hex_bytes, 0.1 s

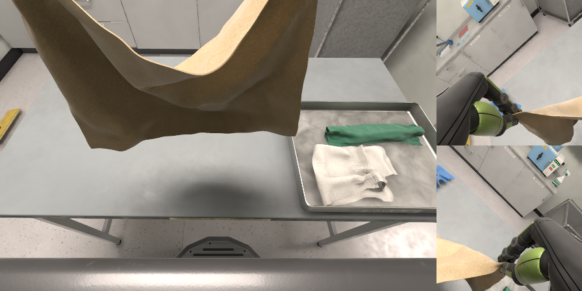R 67 53 229, -1 100 1, -17 -1 99, 0, tips 13 37 125, 22 47 124, 7 49 126, -10 43 56, -22 42 51. L -196 55 236, 0 100 0, -10 0 -99, 0, tips 14 -41 125, 25 -46 124, 8 -50 125, -10 -43 56, -22 -41 51. Base. Head 0 58. Camera 1327, 0 85 53, 100 0 0

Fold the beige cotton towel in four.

7E68018798037FC81EFFF8008008008008008008008008008008008008008008007C480087A800800800FFF800800800800800800800800800800800800800800800800800800800800
